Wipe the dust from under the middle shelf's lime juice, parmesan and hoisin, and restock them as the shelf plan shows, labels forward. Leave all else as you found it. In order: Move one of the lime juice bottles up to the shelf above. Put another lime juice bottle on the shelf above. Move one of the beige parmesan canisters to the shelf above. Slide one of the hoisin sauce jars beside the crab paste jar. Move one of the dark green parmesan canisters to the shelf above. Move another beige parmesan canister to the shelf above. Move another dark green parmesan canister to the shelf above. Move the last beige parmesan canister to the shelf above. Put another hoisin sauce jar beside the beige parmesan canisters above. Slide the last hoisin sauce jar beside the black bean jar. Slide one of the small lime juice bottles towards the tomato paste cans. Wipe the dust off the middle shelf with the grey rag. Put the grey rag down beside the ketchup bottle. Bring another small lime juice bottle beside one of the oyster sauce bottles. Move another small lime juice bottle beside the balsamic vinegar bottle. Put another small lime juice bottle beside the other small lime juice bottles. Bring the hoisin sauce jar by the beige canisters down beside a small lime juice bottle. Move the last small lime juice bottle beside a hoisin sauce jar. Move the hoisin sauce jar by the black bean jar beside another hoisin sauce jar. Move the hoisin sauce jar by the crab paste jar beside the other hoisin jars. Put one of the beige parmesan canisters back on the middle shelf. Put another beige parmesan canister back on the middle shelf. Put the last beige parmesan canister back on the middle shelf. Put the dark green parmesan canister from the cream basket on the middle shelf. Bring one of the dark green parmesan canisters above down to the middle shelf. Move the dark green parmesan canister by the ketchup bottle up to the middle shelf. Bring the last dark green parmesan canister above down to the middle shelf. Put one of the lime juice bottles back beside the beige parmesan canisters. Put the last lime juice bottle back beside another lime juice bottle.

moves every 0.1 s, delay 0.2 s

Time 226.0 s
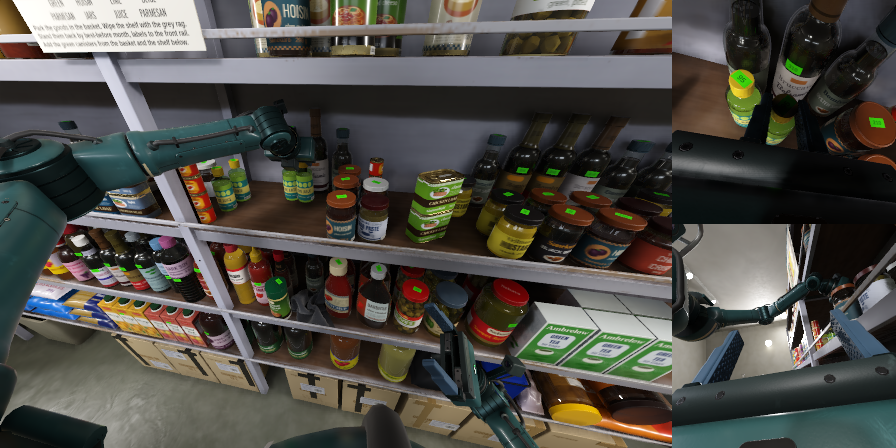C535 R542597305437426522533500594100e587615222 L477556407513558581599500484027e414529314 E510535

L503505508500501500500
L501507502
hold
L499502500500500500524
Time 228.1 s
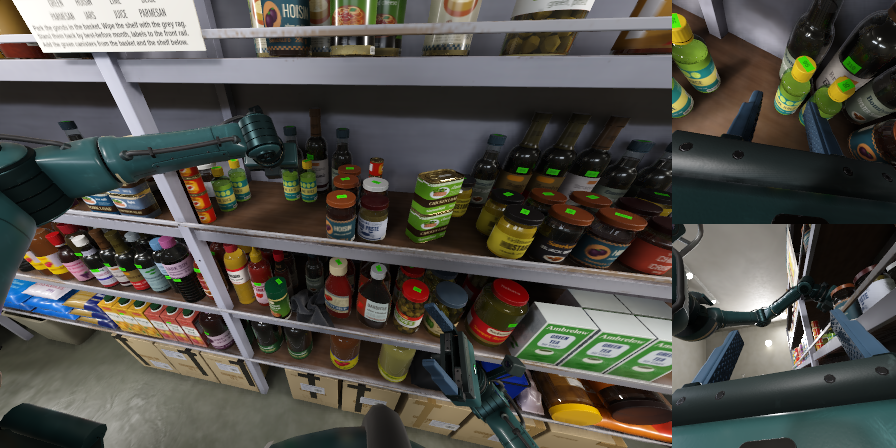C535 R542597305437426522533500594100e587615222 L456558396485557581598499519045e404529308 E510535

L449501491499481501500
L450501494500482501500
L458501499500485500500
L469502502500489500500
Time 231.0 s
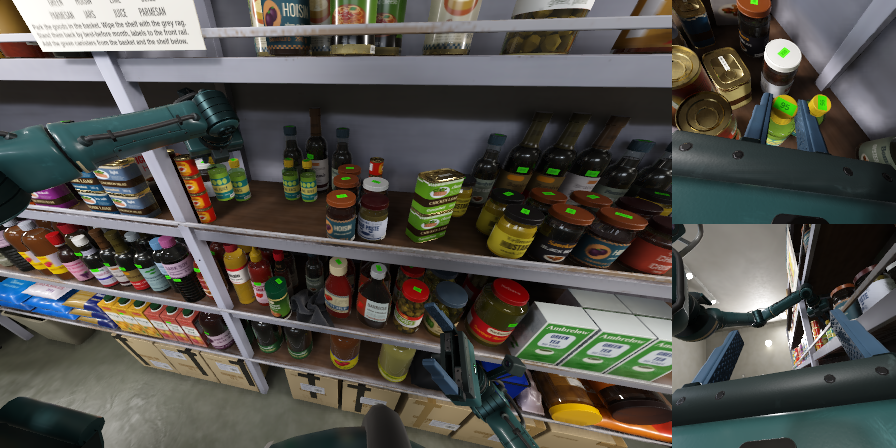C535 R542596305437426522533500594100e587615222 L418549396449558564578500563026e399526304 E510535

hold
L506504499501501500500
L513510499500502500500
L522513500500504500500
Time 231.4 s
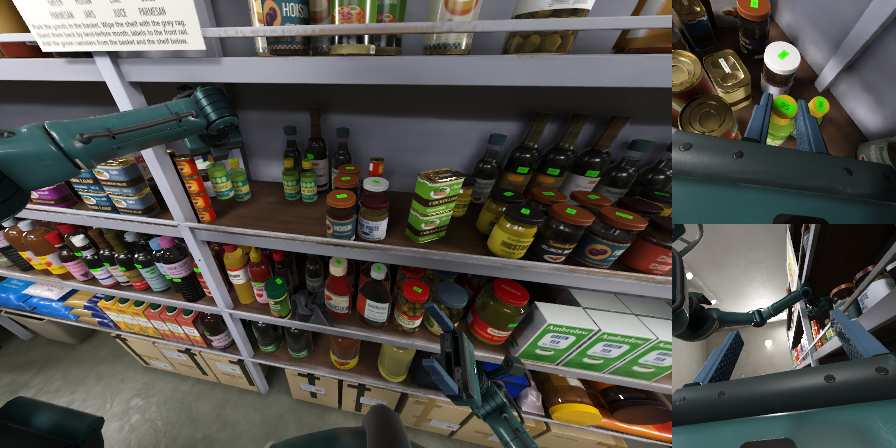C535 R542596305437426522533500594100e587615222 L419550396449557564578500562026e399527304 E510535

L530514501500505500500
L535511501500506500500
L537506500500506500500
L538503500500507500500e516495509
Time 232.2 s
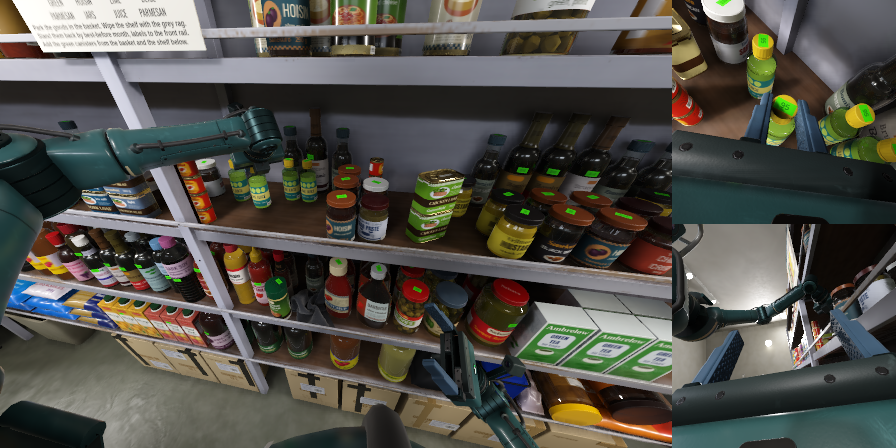C535 R542597305437426522533500594100e587615222 L448556397460557572588500548026e411527312 E510535

L538498500500507500500
L536500500501506500500
L533502500501506500500
L526503500500505500500
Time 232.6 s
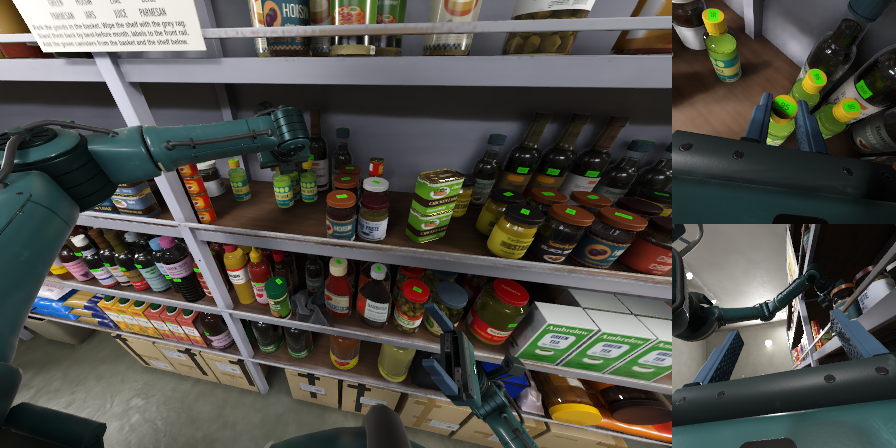C535 R542597305437426522533500594100e587615222 L465556397468557576592500539026e419527315 E510535

L519503500500503500500
L511505500500502500500
L504507500
L500505500
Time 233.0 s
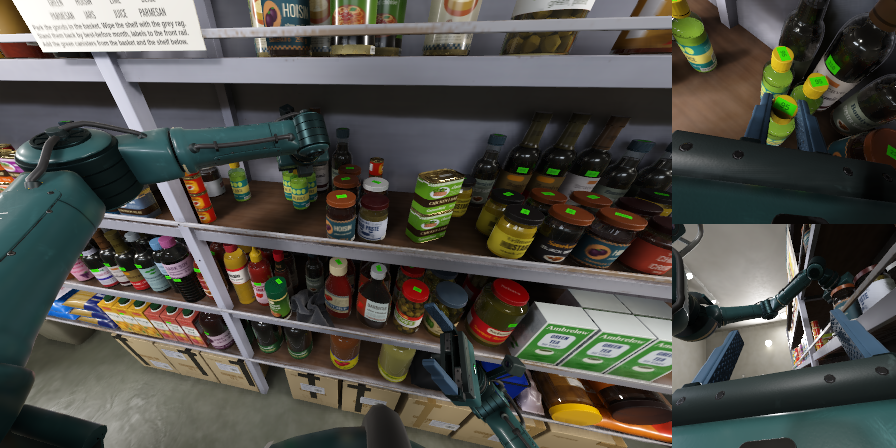C535 R542597305437426522533500594100e587615222 L474558397472557577594500534026e424527317 E510535

L500502500500500500524
hold
hold
hold
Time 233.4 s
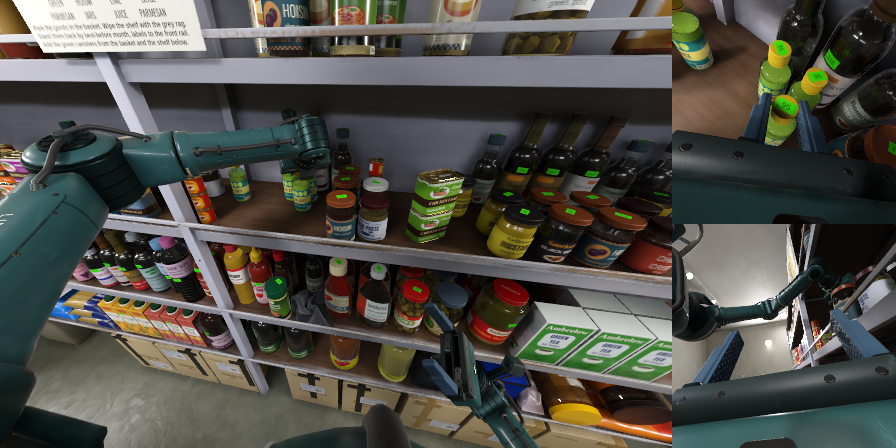C535 R542597305437426522533500594100e587615222 L474559397472557577594500534038e425528317 E510535

hold
hold
hold
hold
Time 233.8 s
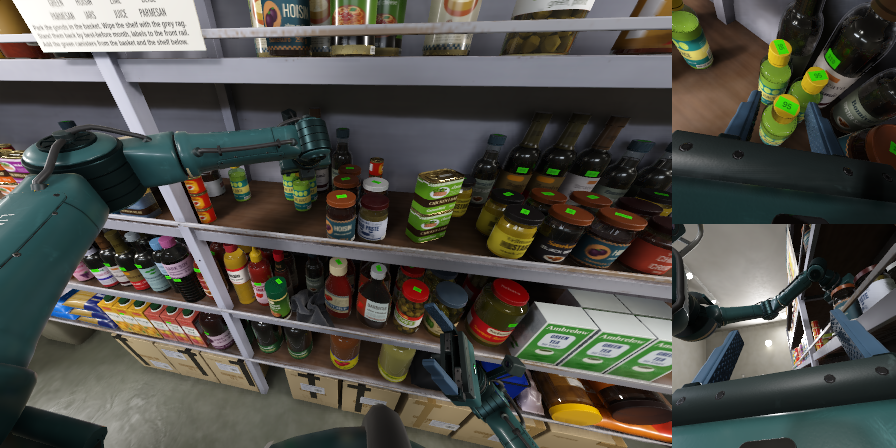C535 R542597305437426522533500594100e587615222 L474559397472557577594500534050e425528317 E510535

L501497491501501500500
L502493482502502501500
L502489474503503501500e486490493
L501486468504504501504
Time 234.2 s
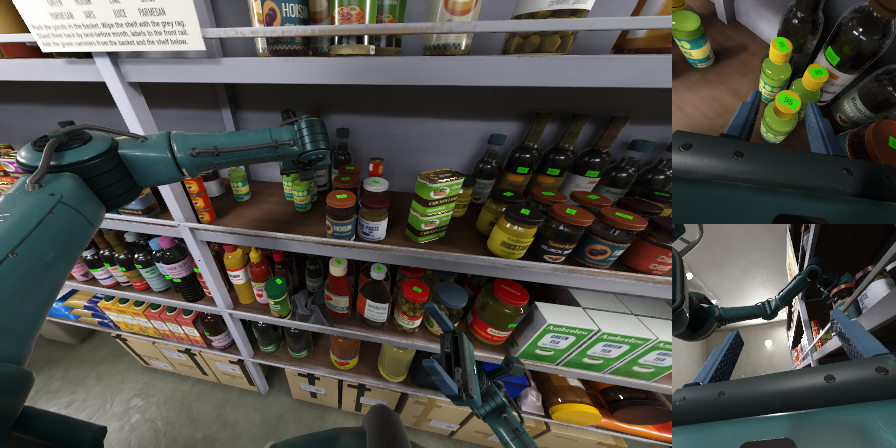C535 R542597305437426522533500594100e587615222 L474558393473556579595500532050e423527316 E510535

L499482462503505501500
L498478460503506501505
L497476462502505501500
L497475466501505501504
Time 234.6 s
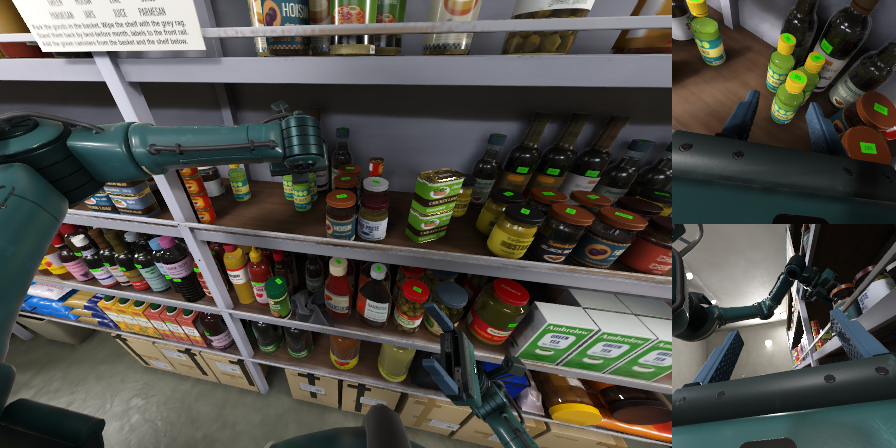C535 R542596305437426522533500594100e587615222 L474550377479551584597500525058e414523312 E510535

L498470469500505500500
L498465469499505500505
L499461470498506500500
L499460471498506500504e492480486
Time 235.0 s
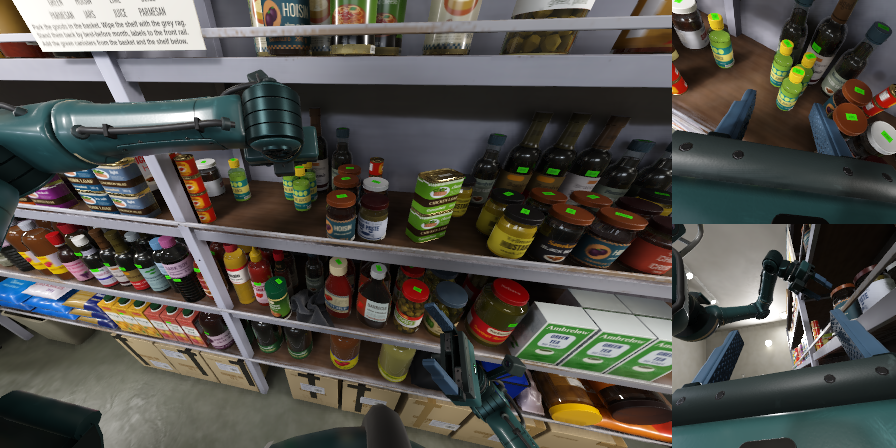C535 R542596305437426522533500594100e587615222 L473534361486550585599500516067e408517307 E510535

L499458473498505500500e494479486
L500457475498505500504e497481487
L501457476497506500500
L502456478497506500504
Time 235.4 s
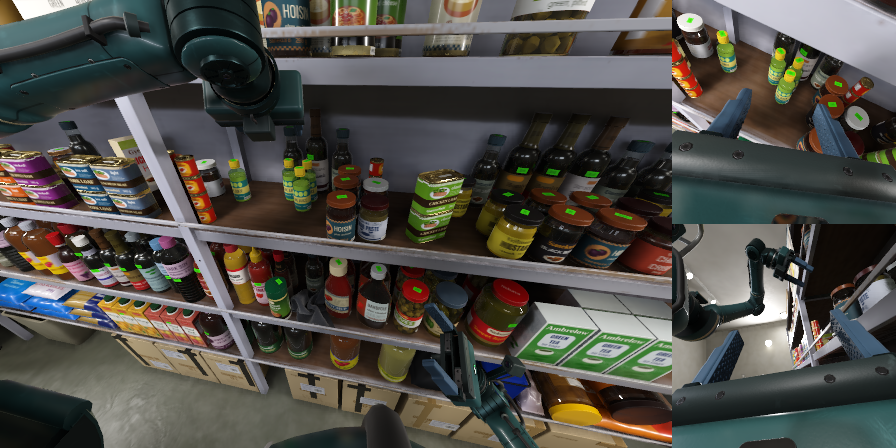C535 R542597305437426522533500594100e587615222 L473518351493552585600500508075e405509301 E510535

L503457482498505500500
L503460486498505500503e504477485
L503465492498504500500e504478485
L503469498499503500503e507485492
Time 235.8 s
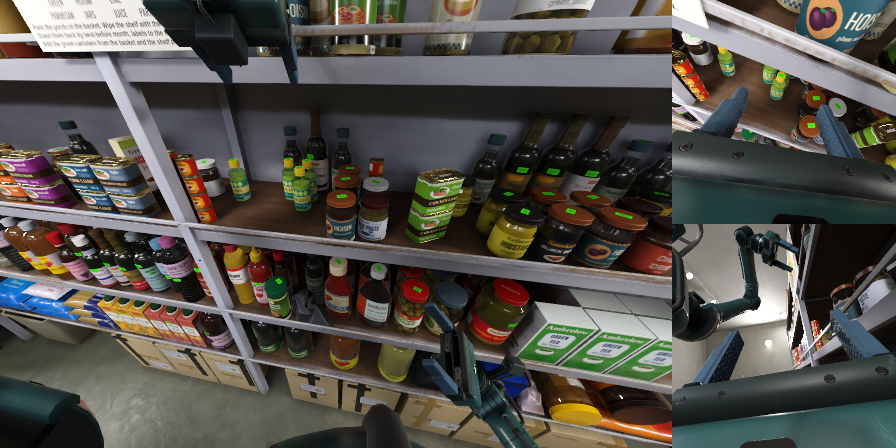C535 R542597305437426522533500594100e587615222 L474497342501556583600500499082e406500295 E510535

L505473505499503500500e510490498
L506474511500502500504e512491500
L507475518500502499500e515491502
L507476525
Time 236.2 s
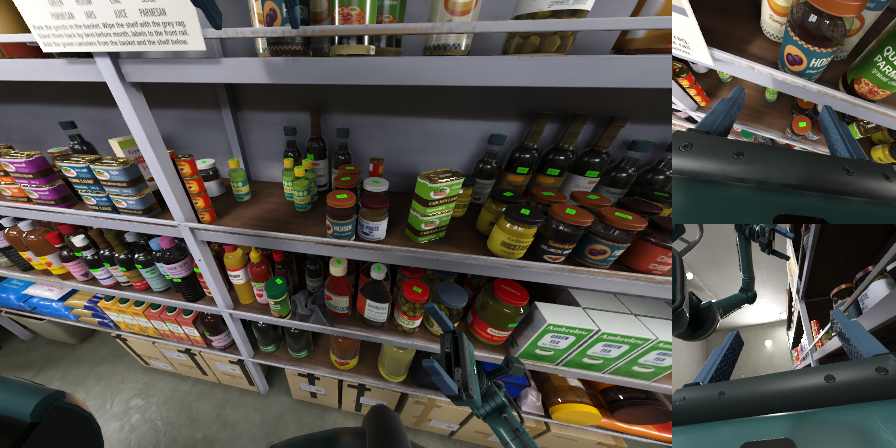C535 R542597305437426522533500594100e587615222 L476487344504557582600500495089e411494293 E510535

L506481526
L505487523
L503493513
L500498504
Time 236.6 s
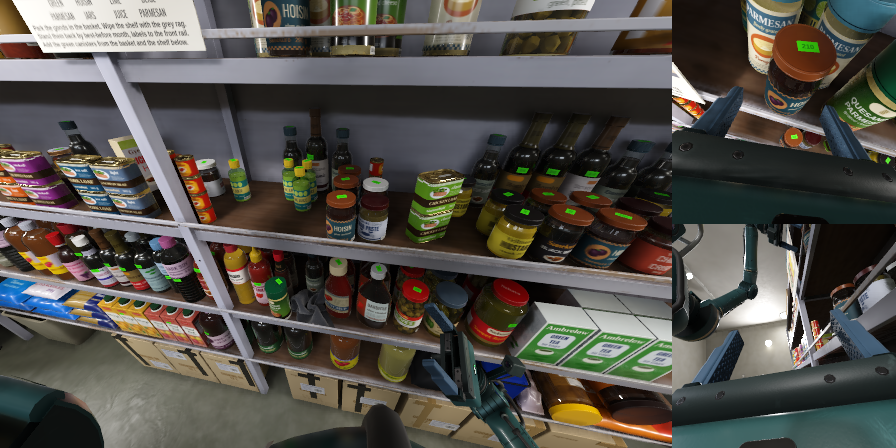C535 R542597305437426522533500594100e587615222 L479478355505558581600500494089e418492295 E510535

hold
hold
L503497507
L505494514
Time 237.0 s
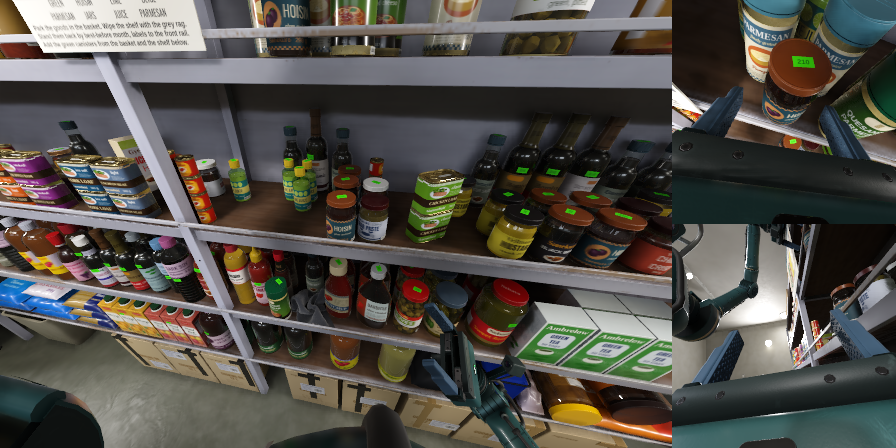C535 R542597305437426522533500594100e587615222 L479478355505557582600500494089e419492295 E510535

L505493518
L505493520
L504494518
L503495514
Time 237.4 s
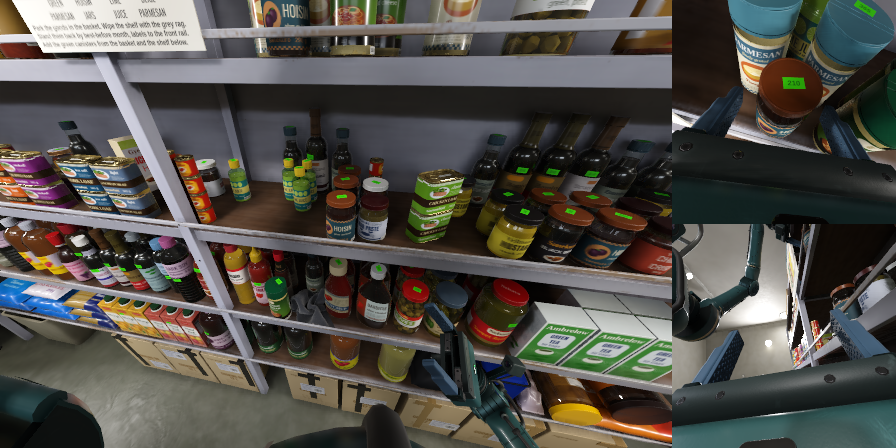C535 R542597305437426522533500594100e587615222 L481475363505558581600500494089e424491297 E510535

L501497507
hold
L500500500501500500500
L500500500501500500460
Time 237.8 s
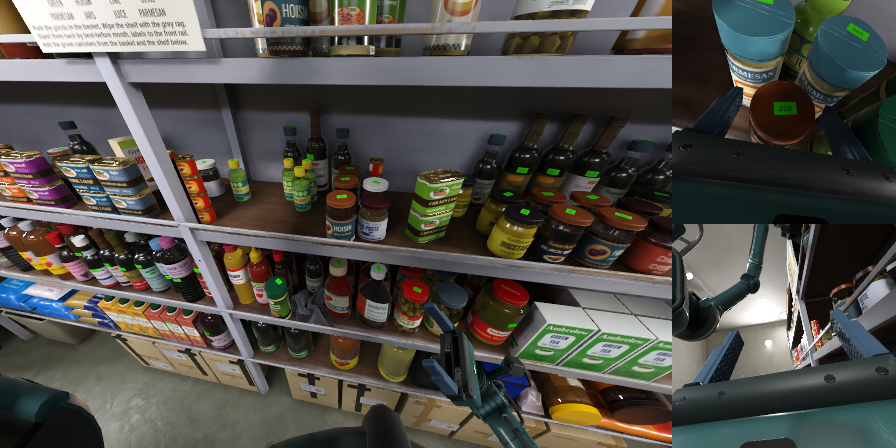C535 R542597305437426522533500594100e587615222 L482474367505558582600500494089e427490298 E510535

L500500500500500500460
L500500500500500500460
L500500500500500500460
L500500500500500500460
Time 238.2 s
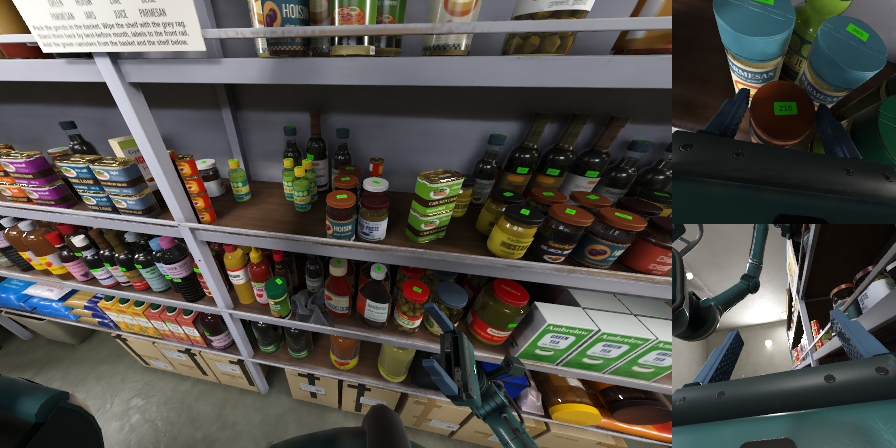C535 R542597305437426522533500594100e587615222 L482473367505557582600500494066e427491298 E510535

L500500500500500500490
L500494500500500501490
L501484500500500501490
L501475499
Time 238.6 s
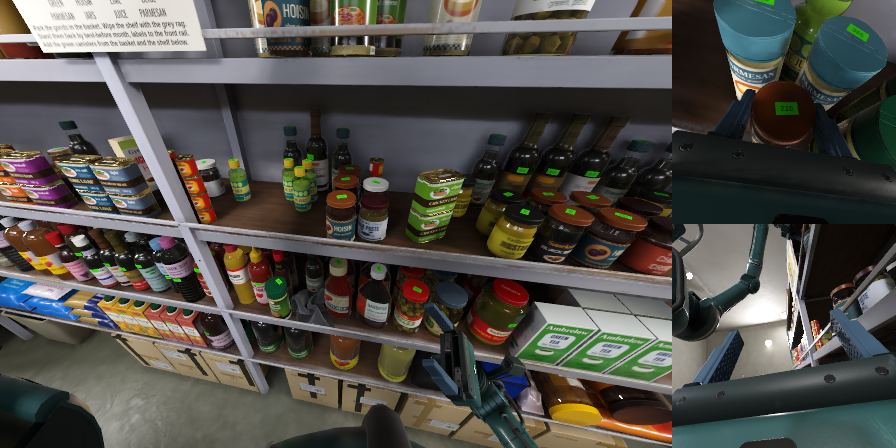C535 R542597305437426522533500594100e587615222 L481473367504557582600500494063e428490298 E510535

L501470498
L500477498
L500489499
hold
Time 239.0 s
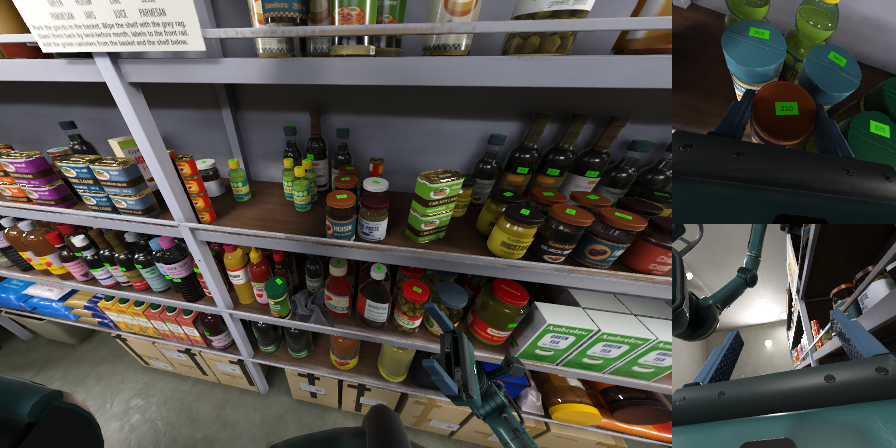C535 R542597305437426522533500594100e587615222 L482462366504558582600501494063e435485295 E510535

hold
hold
hold
L500499499
L499499498
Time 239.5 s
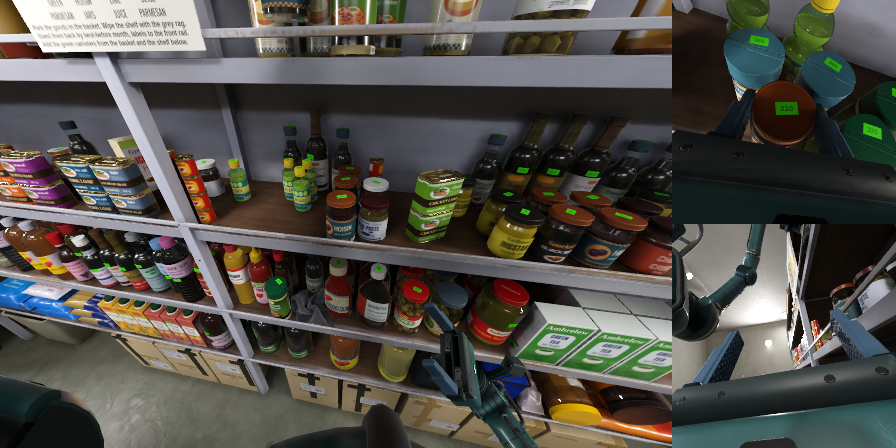C535 R542597305437426522533500594100e587615222 L482462367504557582600501494063e436485295 E510535

hold
hold
hold
hold
L497498492e492498495
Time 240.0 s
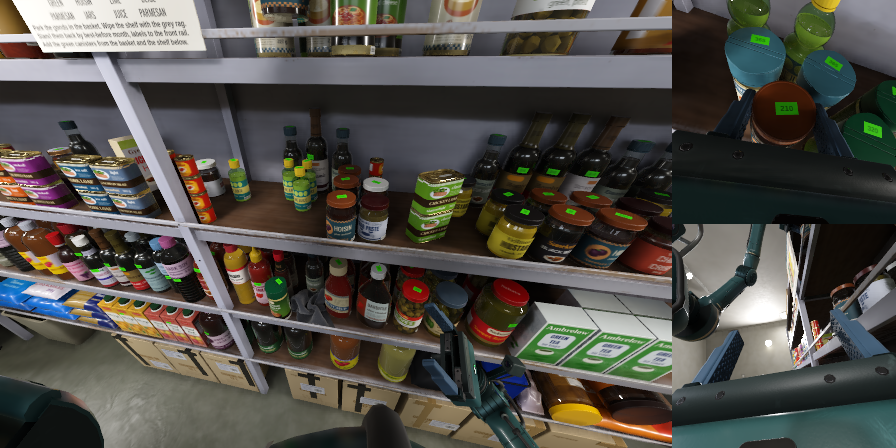C535 R542597305437426522533500594100e587615222 L481462366504557582600501494063e435485295 E510535

L492497482500501500500e484498493
L487495472500502500500e477500491
L484495467500502500500
L482498464500503500500
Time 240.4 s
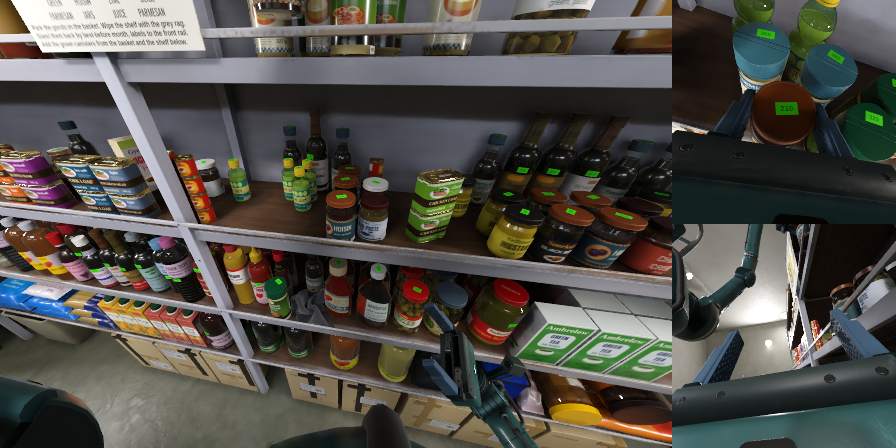C535 R542597305437426522533500594100e587615222 L478461359506557582600501493063e429485292 E510535

L481501464500503500500
L482506469500502500500
L484512477500502500500
L486520484499503500500
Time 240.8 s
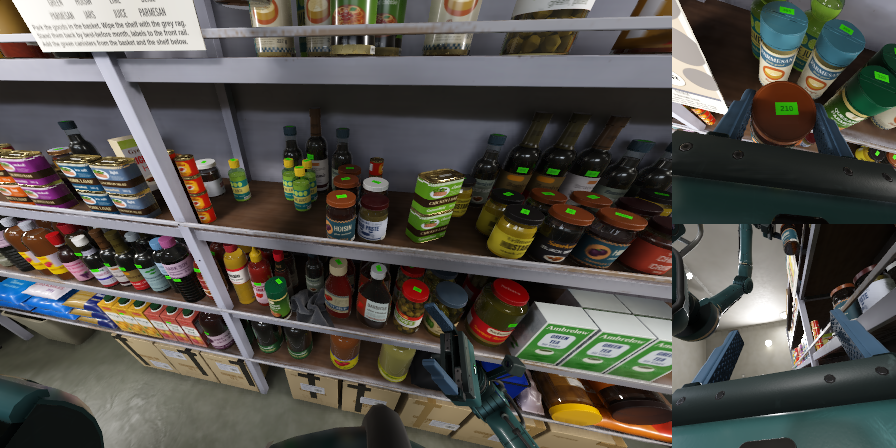C535 R542597305437426522533500594100e588615222 L470462345509557582599500489063e417487289 E510535

L486527489499503500500e471518498
L485535494500503500500e468523498
L485541499500503500500e468528500
L487542503499503500500e471529501
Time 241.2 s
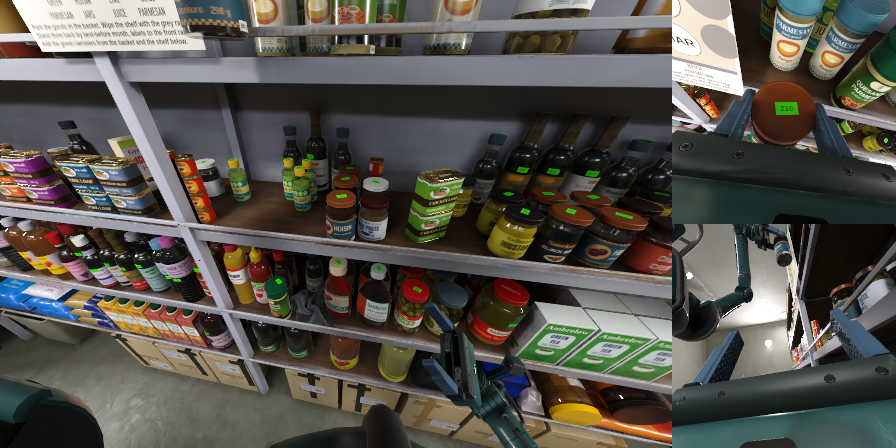C535 R542596305437426522533500594100e587615222 L464474339512556582599500485063e404495288 E510535

L489540506499502500500e475527499
L491536507500502500500
L492533508500502500500
L492533509499502500500
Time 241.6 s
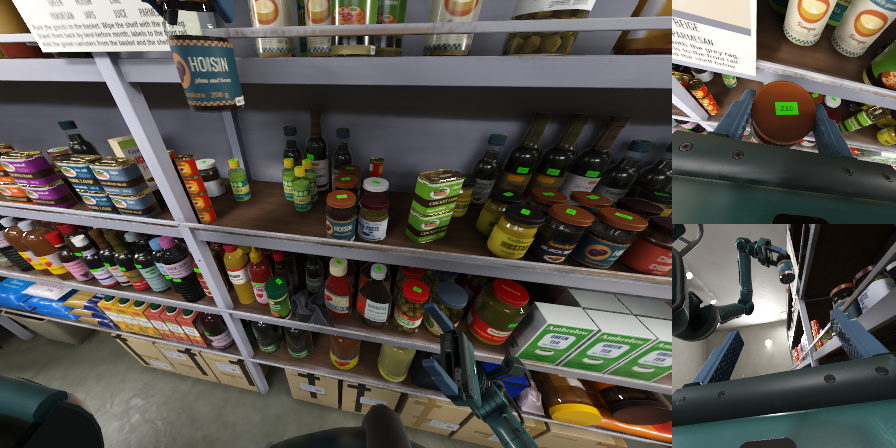C535 R542597305437426522533500594100e587615222 L459492342516557581598500481063e392507288 E510535

L493535511499502500500
L492539515500502500500
L492545519500502500500
L492547521500503500500
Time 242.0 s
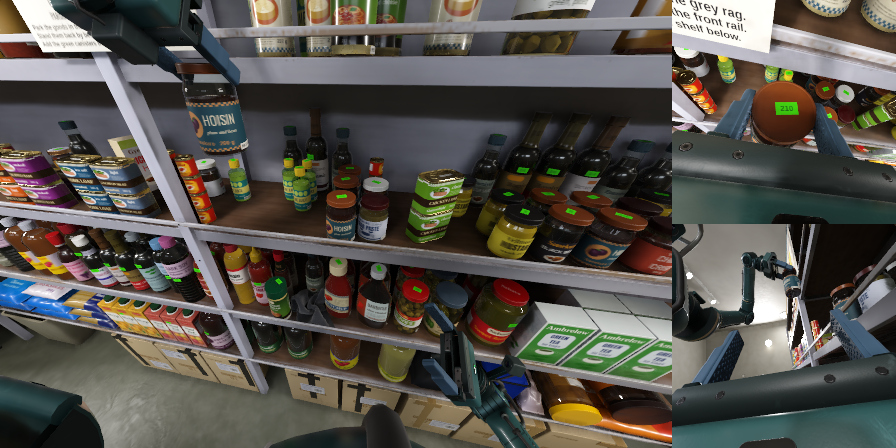C535 R542597305437426522533500594100e587615222 L455509347518557580598500478063e385518286 E510535

L492546523e486523490
L493545525500502499500e490518491
L494543526500502499500
L495540529500502500500
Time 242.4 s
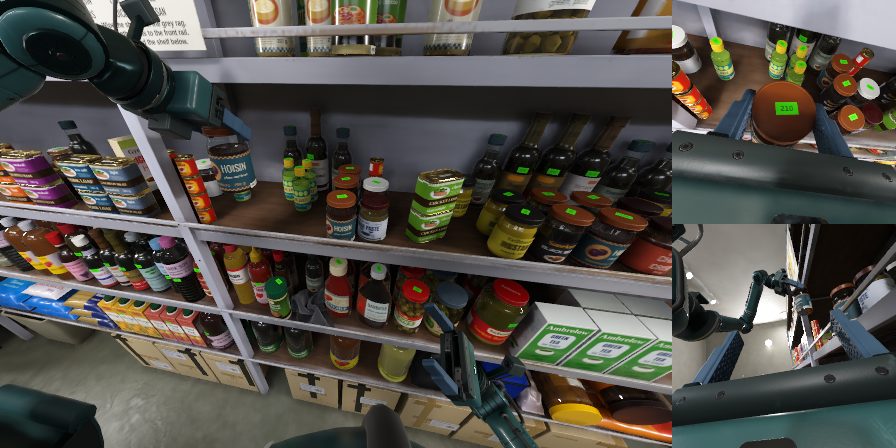C535 R542597305437426522533500594100e587615222 L452533359522557579597499474063e380529283 E510535

L495536531500502500500
L497530533500502500500
L498525534500502500500
L499521540501502500500
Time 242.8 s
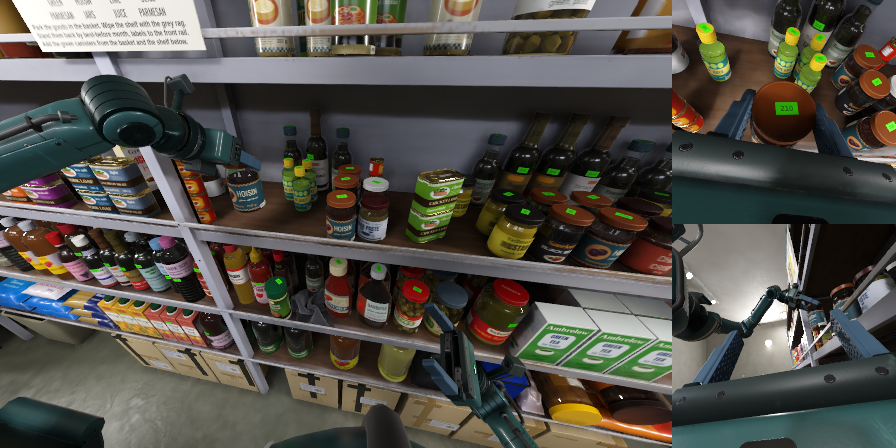C535 R542597305437426522533500594100e587615222 L450547372524557578596500471063e380534284 E510535

L499519546501502500500
L500514548500502500500e518498523
L501510545500502500500
L502505536
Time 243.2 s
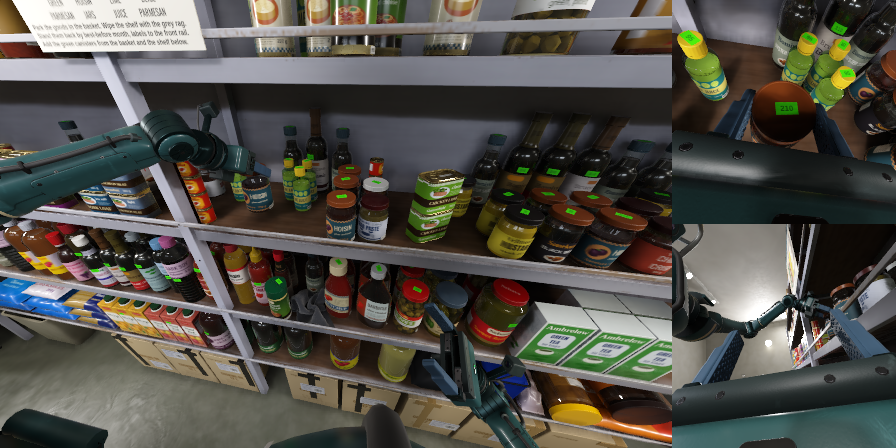C535 R542597305437426522533500594100e587615221 L449557391526558577595500468063e386536293 E510535

L502503525501501499500
L501499513
L500497504501500500500
hold
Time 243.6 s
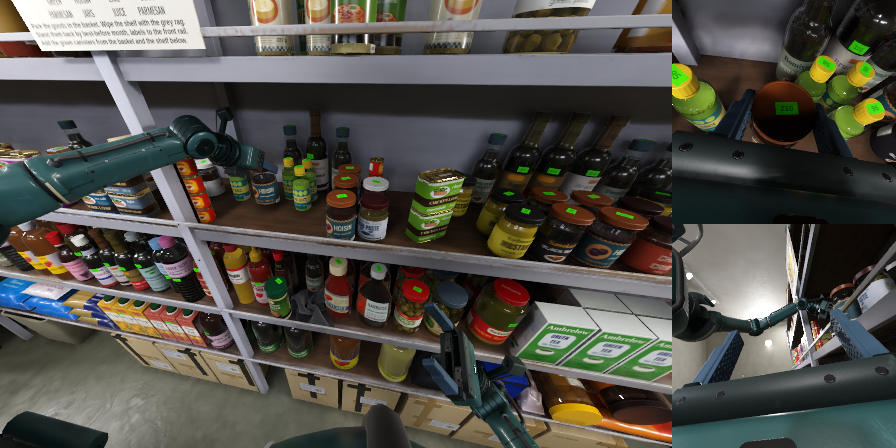C535 R542596305437426522533500594100e587615221 L449560403528557577594499466063e391536299 E510535

hold
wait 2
L501498500
L501497500
hold
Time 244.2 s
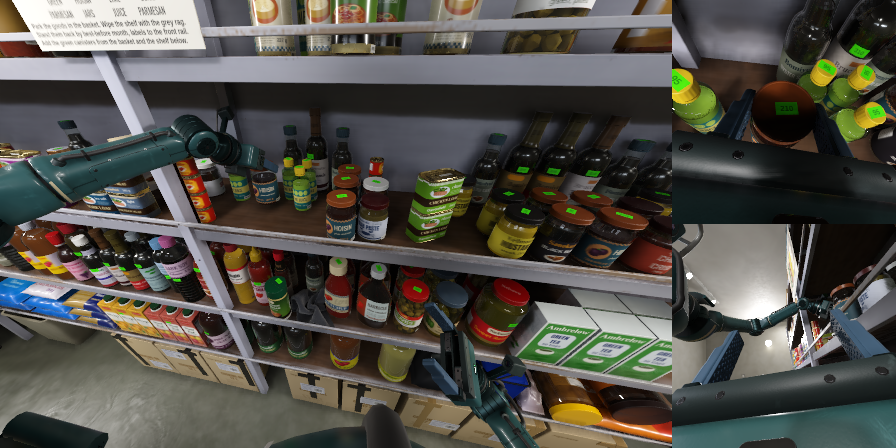C535 R542596305437426522533500594100e588615222 L450559403528557577594500466063e392536299 E510535

hold
hold
L499502506
L499504512
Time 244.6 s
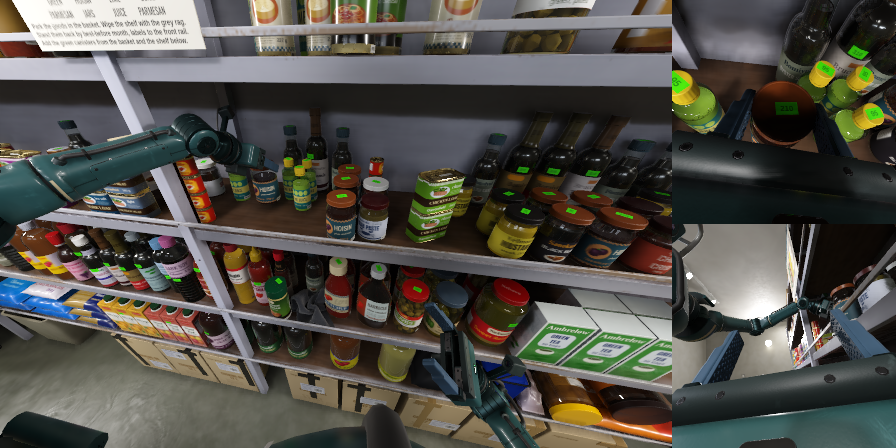C535 R542596305437426522533500594100e588615222 L450559403528557577594500466063e392536300 E510535

L500504514
L501502512
L501504506500500500500
L501506501
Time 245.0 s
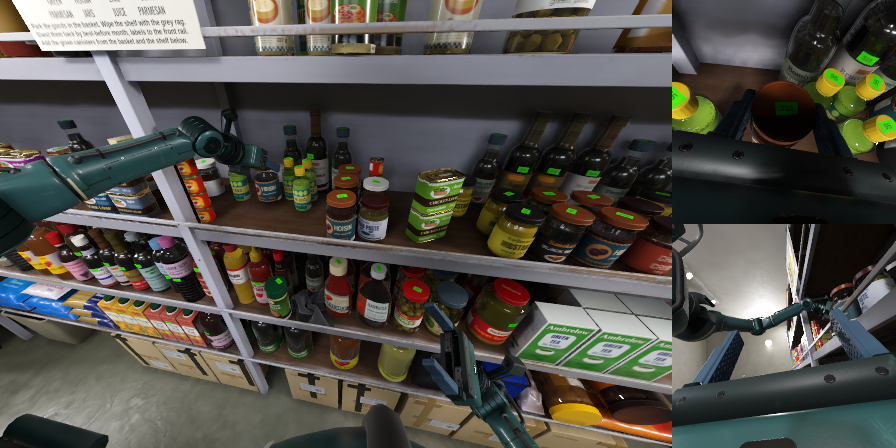C535 R542596305437426522533500594100e587615221 L450561409528557577594500466063e395537303 E510535

L500504499
L499501500500500500510
hold
L500500499
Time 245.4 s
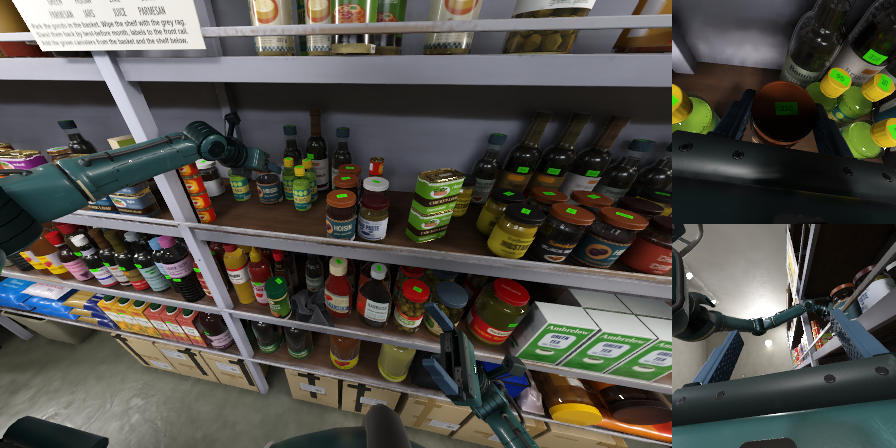C535 R542596305437426522533500594100e587615222 L450563409528557577594500466067e395537303 E510535

hold
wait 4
L500501500
L499502500
hold
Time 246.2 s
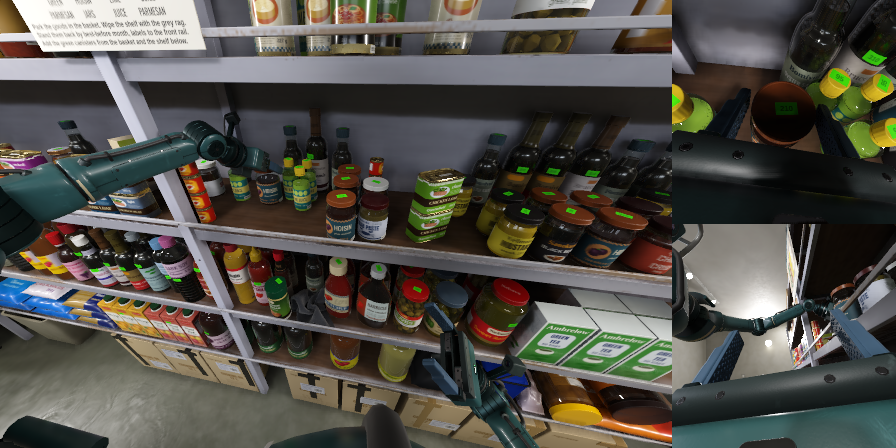C535 R542596305437426522533500594100e587615222 L450563409528557577594500466073e395537303 E510535

L500500500
hold
hold
L500494500501499500500
L500487500501497500500
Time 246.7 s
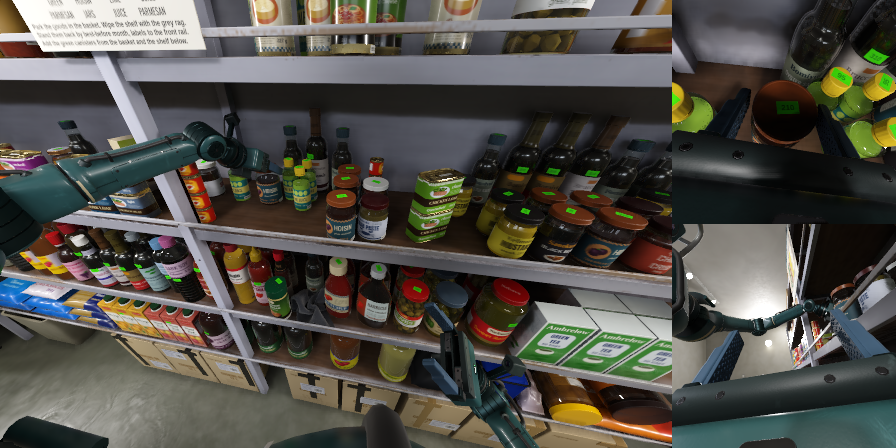C535 R542596305437426522533500594100e587615222 L450563409528558577594500466073e395538303 E510535

L499484500501495499500
L499485500501495499500
L496485501502494500500
L492485501502493500496
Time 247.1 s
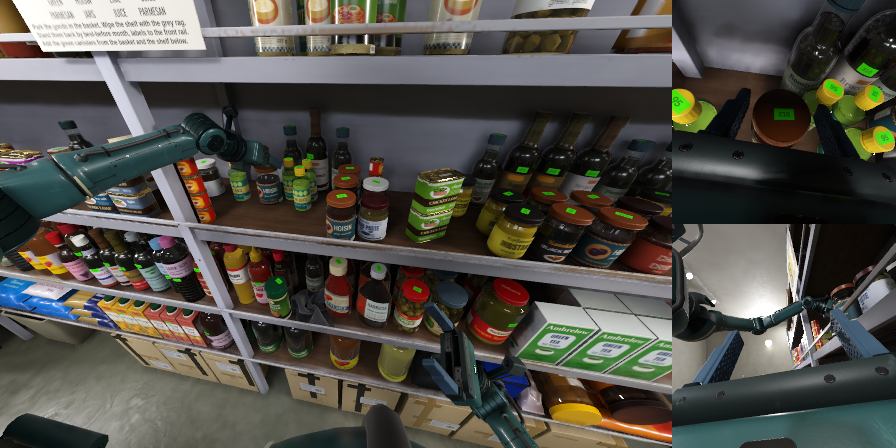C535 R542596305437426522533500594100e587615222 L449557409524556580596500472073e396536303 E510535

L486487502502491499500
L479488503502488499485
L472492503501486500500
L469496503500485500492e497494496
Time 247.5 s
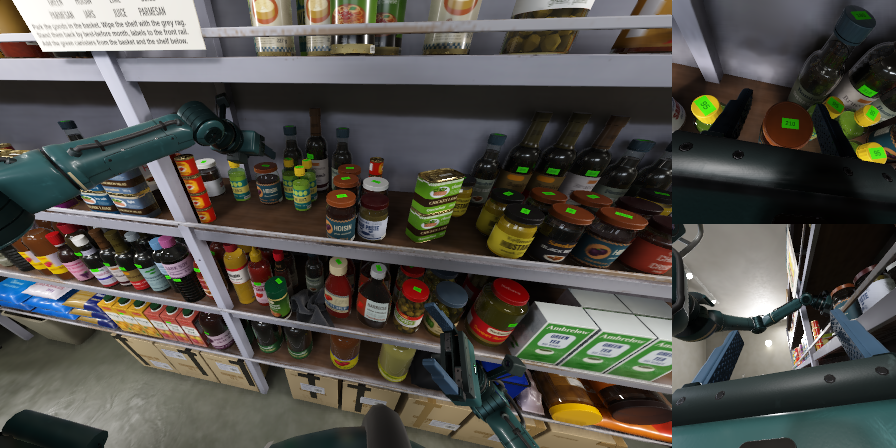C535 R542596305437426522533500594100e587615222 L443551410512553584599500486060e395534302 E510535

L472501504499487500500
L478503503499490501500
L488504501
hold
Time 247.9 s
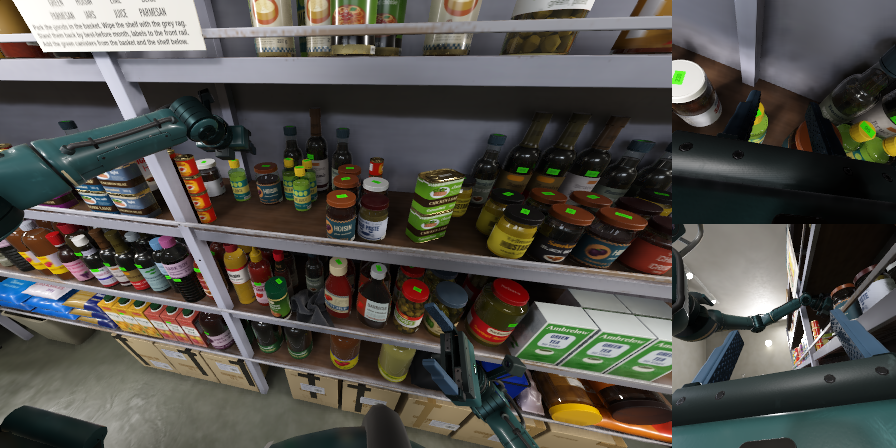C535 R542597305437426522533500594100e587615222 L431551411496554584600500505052e395532302 E510535

hold
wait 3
L501500501
hold
hold
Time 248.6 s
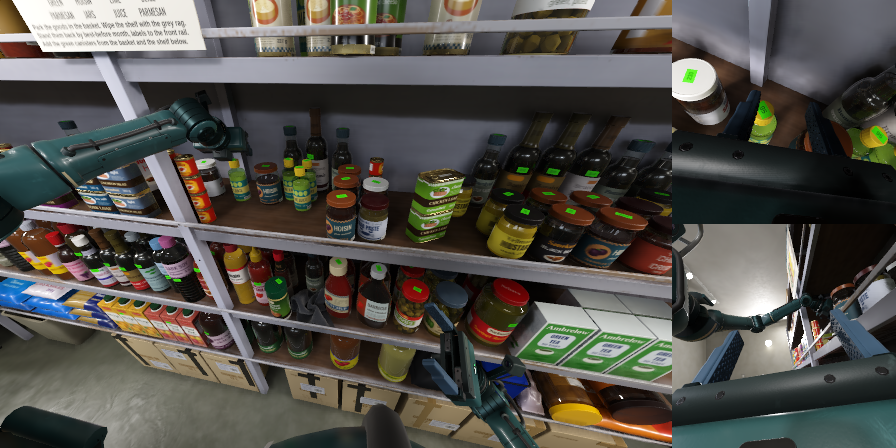C535 R542597305437426522533500594100e587615222 L430551411495554584600500506052e395533302 E510535

hold
L495503499499497499500
L490507499498494499500
L489510500498494500500
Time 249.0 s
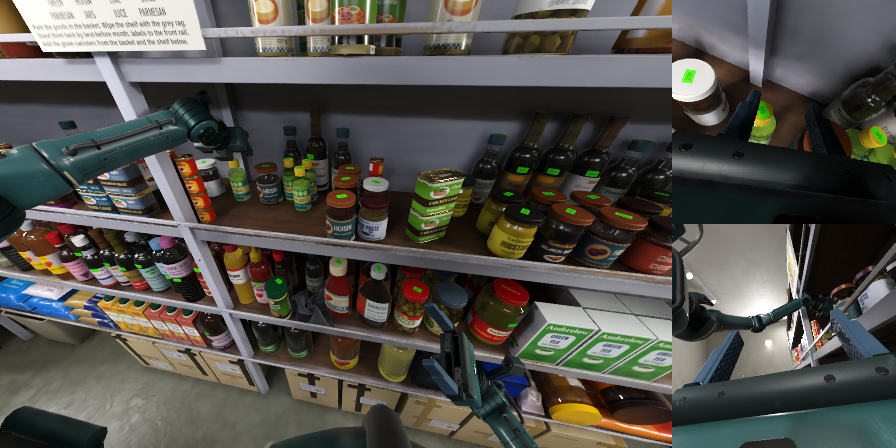C535 R542597305437426522533500594100e587615222 L430552411494554584600500508052e395533302 E510535

L491511501498494500500
L492513501498494500500
L493513501498495499500
L495509501
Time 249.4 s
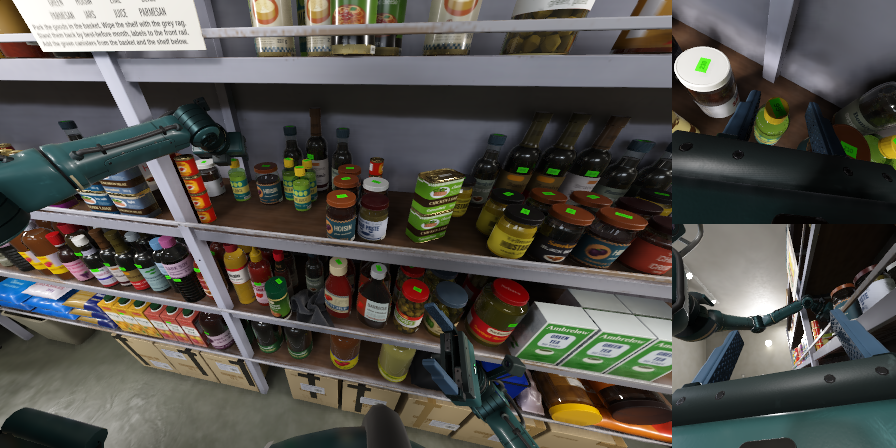C535 R542597305437426522533500594100e587615222 L425557411486557581599500517052e395534303 E510535

hold
hold
L500499500500500501460
L500499500500500500460
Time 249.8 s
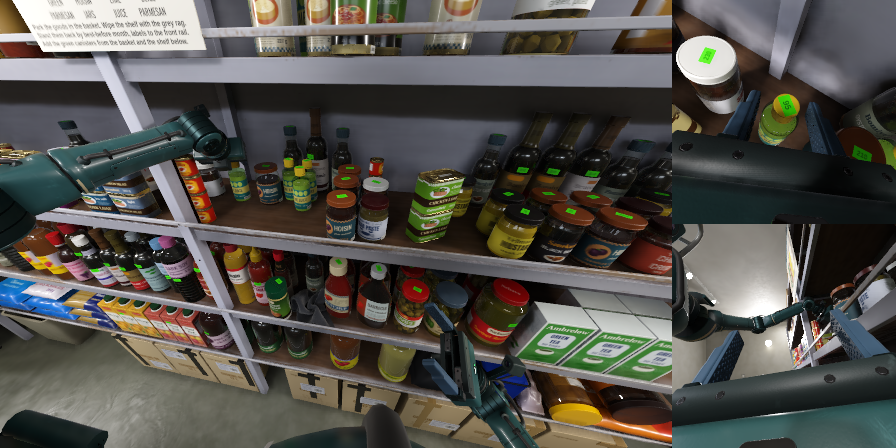C535 R542597305437426522533500594100e587615222 L424559412485558580598499519052e395534303 E510535

L500500500500500500460
L500500500500500500460
L500500500500500500467
hold
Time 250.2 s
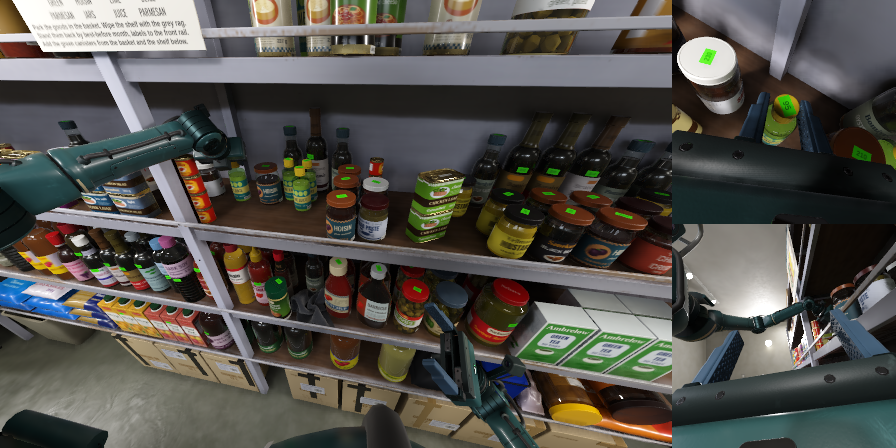C535 R542597305437426522533500594100e587615222 L424559412484558580598500519027e396534303 E510535

L500499500
L500491500
L500482500
L500477499
